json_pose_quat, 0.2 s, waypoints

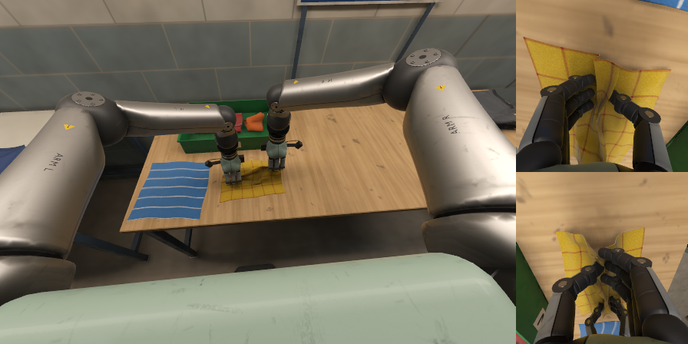R 555 -114 73, -7 -1 -100, -100 -1 7, 0, tips 0 -6 143, 23 4 144, 0 11 147, -23 3 144. L 550 64 18, -4 1 -100, 100 8 -4, 18, tips 0 17 144, 23 -19 147, 0 -19 146, -23 -19 146. Base. Head -5 55. Camera 127 -7 657, 57 -5 -82, -9 -100 0
{"right": {"position": [0.555, -0.114, 0.073], "rotation": [0.025, 0.712, -0.701, -0.021], "gripper": 0.000, "thumb": [0.000, -0.006, 0.143], "index": [0.023, 0.004, 0.144], "middle": [0.000, 0.011, 0.147], "ring": [-0.023, 0.003, 0.144]}, "left": {"position": [0.550, 0.064, 0.018], "rotation": [0.017, -0.679, -0.734, 0.008], "gripper": 0.018, "thumb": [0.000, 0.017, 0.144], "index": [0.023, -0.019, 0.147], "middle": [0.000, -0.019, 0.146], "ring": [-0.023, -0.019, 0.146]}, "base": [0.000, 0.000, 0.000], "head": [-0.088, 0.961]}

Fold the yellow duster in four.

{"right": {"position": [0.556, -0.114, 0.073], "thumb": [0.000, 0.000, 0.141], "middle": [0.000, 0.003, 0.144]}, "left": {"position": [0.549, 0.063, 0.016], "rotation": [0.018, -0.679, -0.734, 0.015], "gripper": 0.007, "thumb": [0.000, 0.009, 0.142], "index": [0.023, -0.014, 0.146], "middle": [0.000, -0.014, 0.145], "ring": [-0.023, -0.015, 0.145]}}
